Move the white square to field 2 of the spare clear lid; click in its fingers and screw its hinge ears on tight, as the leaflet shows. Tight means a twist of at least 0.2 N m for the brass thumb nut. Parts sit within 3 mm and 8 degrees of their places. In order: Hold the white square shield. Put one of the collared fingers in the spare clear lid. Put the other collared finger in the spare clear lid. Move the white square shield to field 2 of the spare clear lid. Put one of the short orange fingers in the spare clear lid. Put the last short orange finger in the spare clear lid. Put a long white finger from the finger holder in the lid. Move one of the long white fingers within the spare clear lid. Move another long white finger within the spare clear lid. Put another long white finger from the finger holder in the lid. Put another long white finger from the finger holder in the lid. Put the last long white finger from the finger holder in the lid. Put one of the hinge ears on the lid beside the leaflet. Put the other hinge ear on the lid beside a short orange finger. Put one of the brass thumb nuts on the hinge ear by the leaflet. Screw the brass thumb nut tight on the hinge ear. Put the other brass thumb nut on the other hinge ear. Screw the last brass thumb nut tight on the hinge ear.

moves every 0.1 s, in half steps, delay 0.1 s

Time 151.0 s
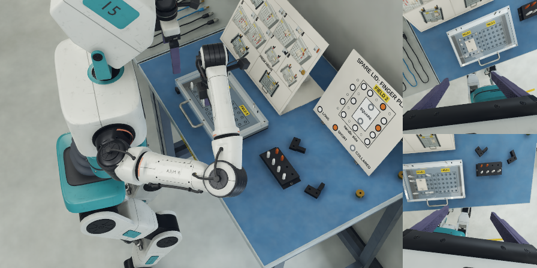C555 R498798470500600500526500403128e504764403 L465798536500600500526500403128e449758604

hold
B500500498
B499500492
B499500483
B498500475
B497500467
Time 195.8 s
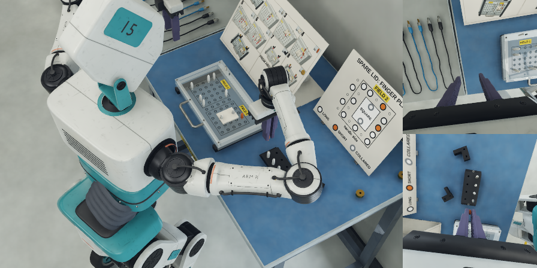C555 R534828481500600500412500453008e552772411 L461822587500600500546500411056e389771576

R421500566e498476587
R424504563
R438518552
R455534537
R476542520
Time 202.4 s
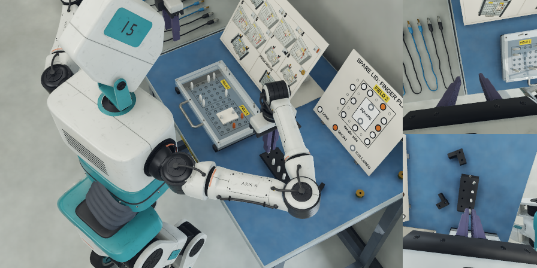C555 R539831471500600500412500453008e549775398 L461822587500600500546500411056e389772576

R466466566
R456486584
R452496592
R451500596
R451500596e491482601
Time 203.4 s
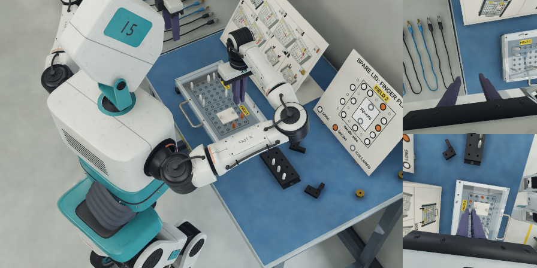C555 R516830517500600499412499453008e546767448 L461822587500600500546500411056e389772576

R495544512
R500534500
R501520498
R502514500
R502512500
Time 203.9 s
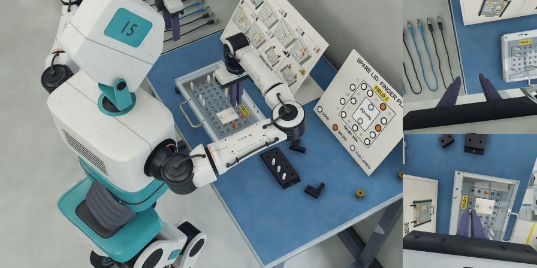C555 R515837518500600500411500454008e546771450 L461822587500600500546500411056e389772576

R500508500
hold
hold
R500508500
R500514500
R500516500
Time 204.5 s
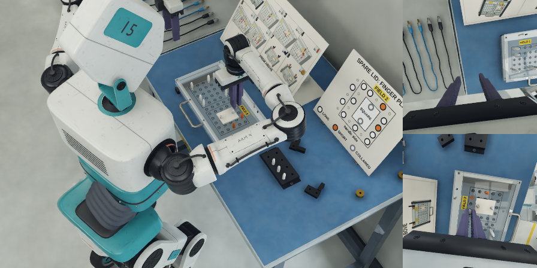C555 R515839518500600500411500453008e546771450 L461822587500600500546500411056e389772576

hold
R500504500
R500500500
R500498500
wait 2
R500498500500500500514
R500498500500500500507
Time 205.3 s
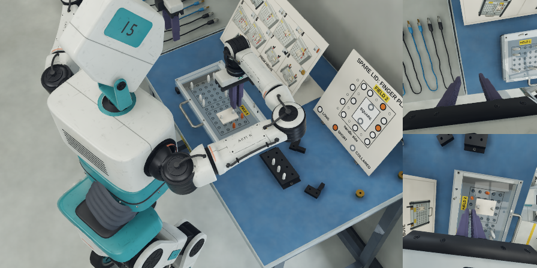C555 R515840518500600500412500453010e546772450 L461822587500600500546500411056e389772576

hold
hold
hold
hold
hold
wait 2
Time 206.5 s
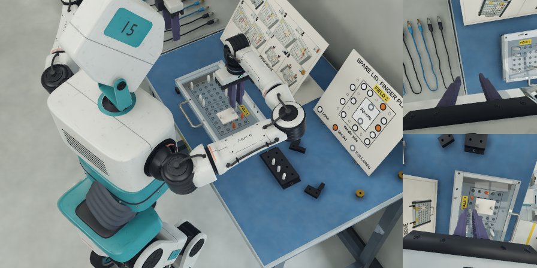C555 R515835518500600500411500453015e545769450 L461822587500600500546500411056e389772576

R472474554500500500503
R466492564
R471508552
R485522530
R495522512
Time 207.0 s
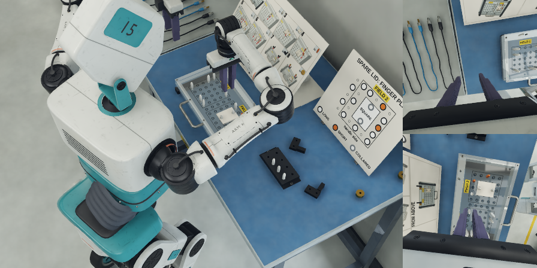C555 R508832532500600499412500453018e538769464 L461822587500600500546500411056e389772576

R499512504
hold
hold
hold
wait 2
R500510500
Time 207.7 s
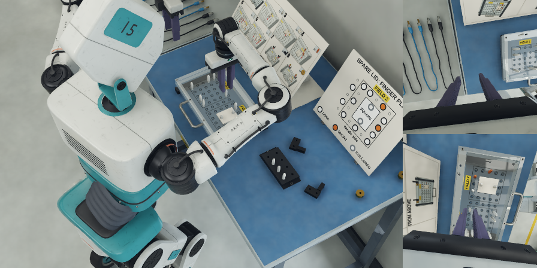C555 R507835533500600500411500453018e538770464 L461822587500600500546500411056e389772576

R500520500
R500524500
R500522500
R500514498
hold
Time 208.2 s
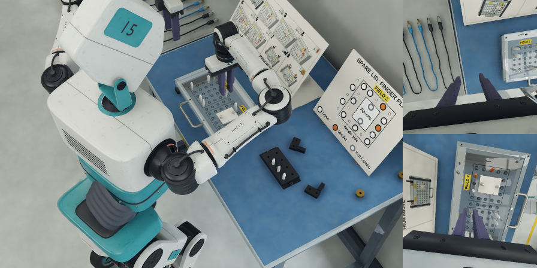C555 R507840532500600500411500453018e538772464 L461822587500600500546500411056e389772576

R500500500
R500500500500500500482
hold
hold
hold
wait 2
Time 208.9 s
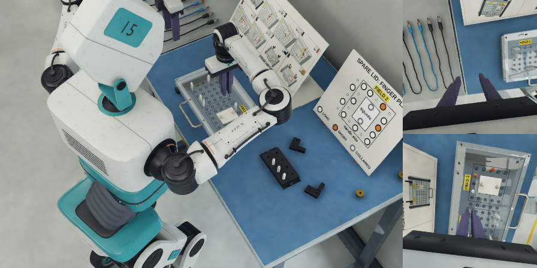C555 R507840532500600500411500453008e538772464 L461822587500600500546500411056e389772576

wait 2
R500480500e496482501
R500460500
R499442494
R496440484
R490476467
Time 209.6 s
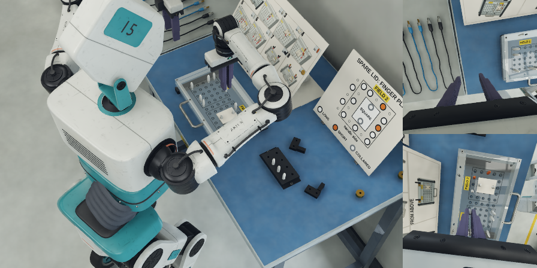C555 R507829531500600500411500454008e538766462 L461822587500600500546500411056e389771576

R486518458
R491542471
R498542490
R500530498
R500518500
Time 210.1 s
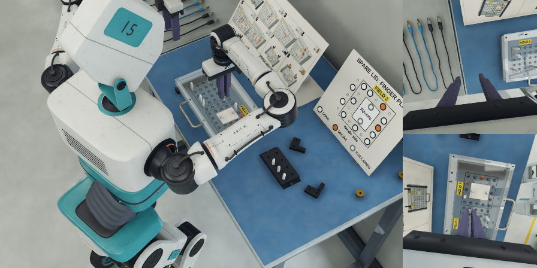C555 R505837525500600500411500453008e541769459 L461822587500600500546500411056e389772576

R500514500
R500512500
R500508500
hold
hold
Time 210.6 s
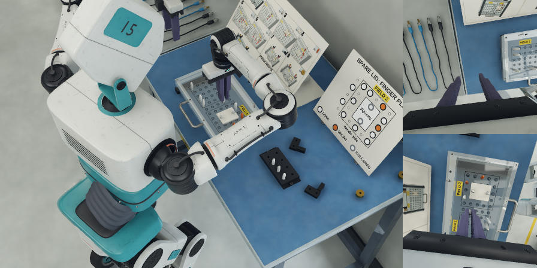C555 R505838525500600500411500453008e541770459 L461822587500600500546500411056e389771576

R500508500
R500514500
R500516500
hold
R500504500
R500500500
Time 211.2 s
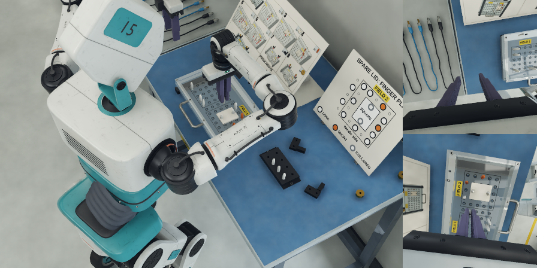C555 R505840525500600500411500453008e541771459 L461822587500600500546500411056e389772576

R500498500
hold
hold
R500498500500500500514
R500498500500500500507
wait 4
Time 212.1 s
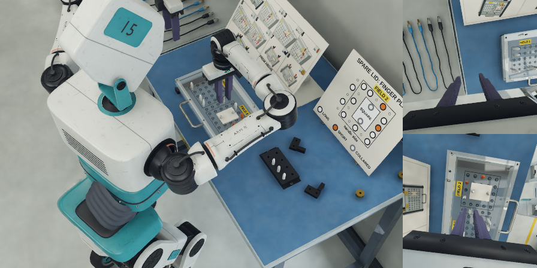C555 R505840525500600500411500454015e541771459 L461822587500600500546500411056e389771576

hold
hold
R500488500
R500468500
R484458510
R457462527
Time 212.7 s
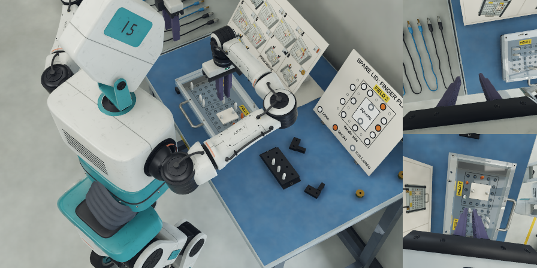C555 R504834526500600500412500453015e540768460 L461822587500600500546500411056e389771576

R432474543500500500503
R417488550
R415498551
R419502550
R437512537
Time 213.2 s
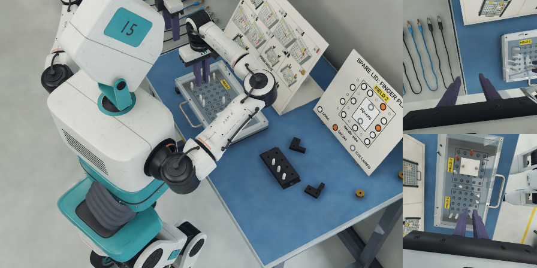C555 R483831539500600499412500453018e525766477 L461822587500600500546500411056e389771576

R464524521
R486524510
hold
hold
hold
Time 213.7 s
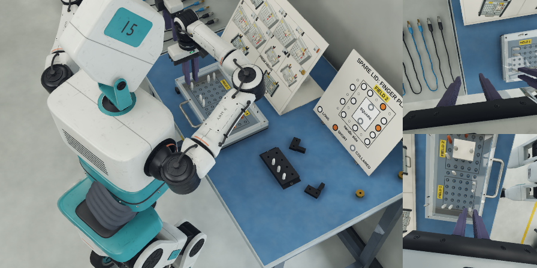C555 R478835542500600500411500453018e522768480 L461822587500600500546500411056e389771576

R500510500
R500520500
R500524500
R500522500
hold
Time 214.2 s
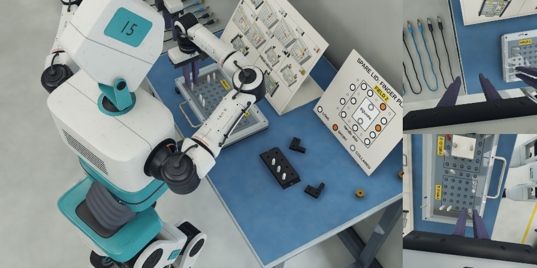C555 R478839542500600500412500453018e522770481 L461822587500600500546500411056e389771576

R500504500
hold
R500500500500500500482
hold
hold
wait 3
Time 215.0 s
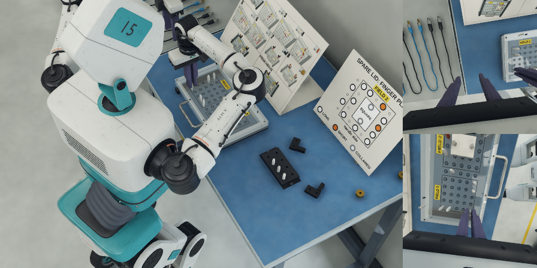C555 R478840542500600500412500453008e522771481 L461822587500600500546500411056e389771576

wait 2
R500482500
R500462500
R503444497
R509438488
R530456462e529470466
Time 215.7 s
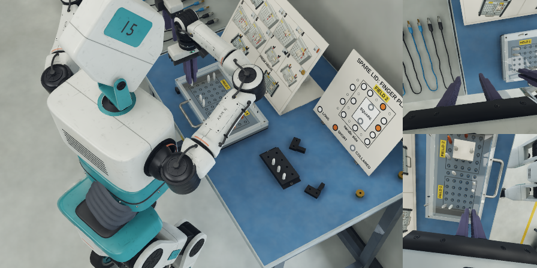C555 R478830541500600500411500453008e522765479 L461822587500600500546500411056e389771576

R553482436
R564496423
R562504424
R547522440
R532540460
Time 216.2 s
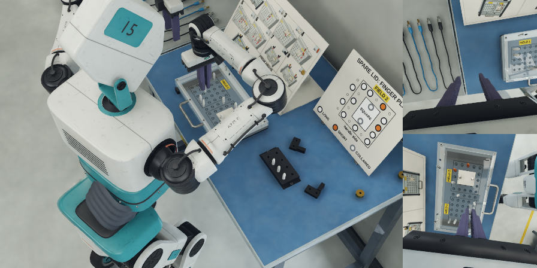C555 R493828523499600501412500453008e538764461 L461822587500600500546500411056e389772576

R518544479
R505538495
R500528500
R500518500
R500514500
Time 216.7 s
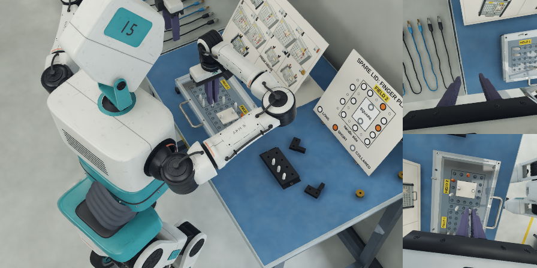C555 R495837520500600500412500453008e540769460 L461822587500600500546500411056e389772576

R500512500
hold
hold
hold
R500508500
R500514500
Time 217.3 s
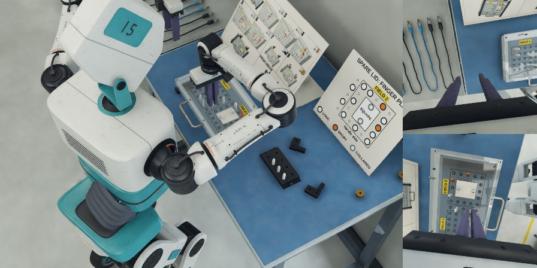C555 R495838520500600500411500453008e541770460 L461822587500600500546500411056e389772576

R500516500
R500514500
R500504500
R500500500
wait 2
R500498500500500500514
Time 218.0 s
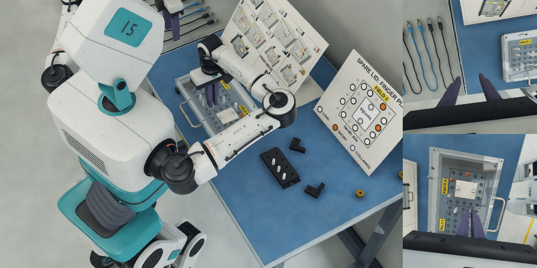C555 R495840520500600500411500453008e541770460 L461822587500600500546500411056e389772576

R500498500500500500507
hold
hold
R500500500
hold
R500498500
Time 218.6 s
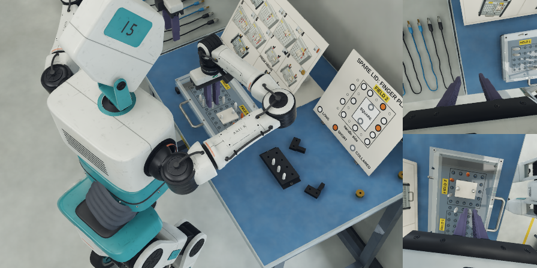C555 R495840520500600500411500453015e541770460 L461822587500600500546500411056e389771576

R500484500
R498468500
R486460510
R470462521500500500503
R458480530
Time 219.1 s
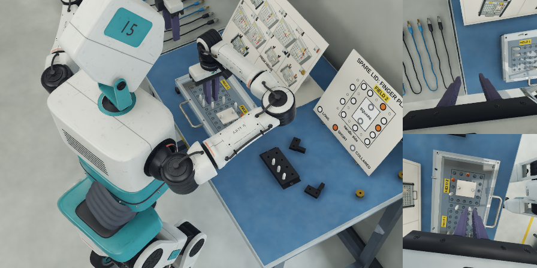C555 R492832522500600500411500453015e538767462 L461822587500600500546500411056e389771576

R456500533
R470516521
R486522510
R495516503
hold
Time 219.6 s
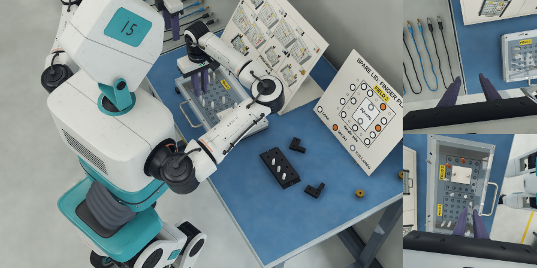C555 R486834527500600500411500454018e533768469 L461822587500600500546500411056e389772576

hold
hold
hold
hold
R500510500
R500520500
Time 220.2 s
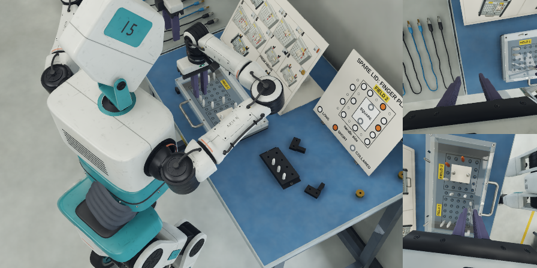C555 R485836527500600500411500453018e533768469 L461822587500600500546500411056e389772576

R500524500e499504502
R500522500
hold
hold
hold
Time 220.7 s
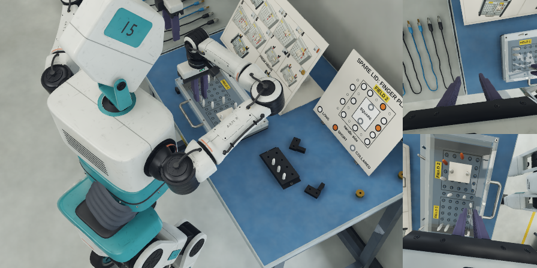C555 R485840527500600500411500454018e534769469 L461822587500600500546500411056e389772576

R500500500500500498482
hold
hold
hold
hold
hold
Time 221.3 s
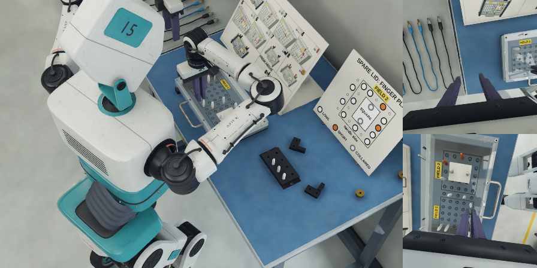C555 R485840527500600500411500453008e533769469 L461822587500600500546500411056e389772576

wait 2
R500482502
R502464501
R506444499
R514436497
R546456493
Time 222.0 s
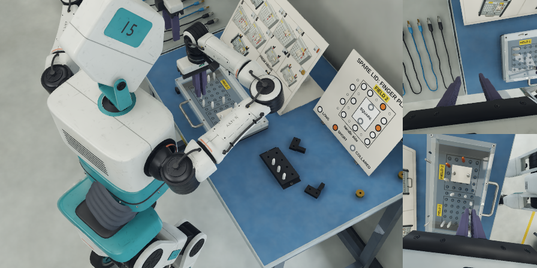C555 R487829527500600500411500454008e533764468 L461822587500600500546500411056e389772576

R579482488
R597498483
R595504484
R573520489
R550538492
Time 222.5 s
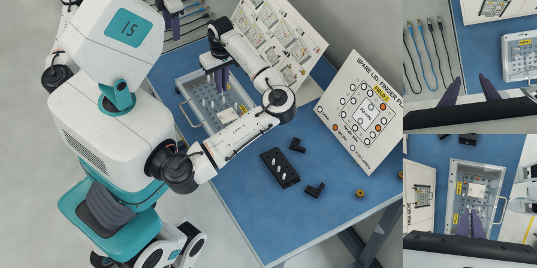C555 R509828523500600500411500454008e542767456 L461822587500600500546500411056e389772576

R524544496
R508538498
R500528500
R498518500
R500512500
